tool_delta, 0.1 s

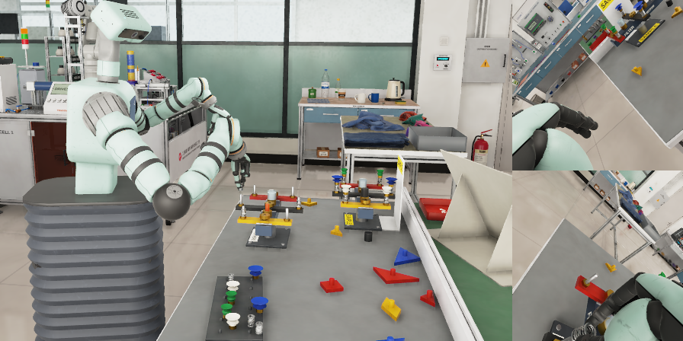R -41 412 1575, 2 100 2, 47 -3 88, 4, tips 14 27 104, 14 48 105, 6 38 52. L -130 344 2097, 0 100 0, -100 0 4, 81, tips 13 10 103, 18 -89 104, 3 -90 105. Base. Camera 1382, 0 23 97, 100 -1 0

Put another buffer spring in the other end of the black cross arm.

R498502503504500500496t501512497i501489496m500500500 L500500500 B500500500
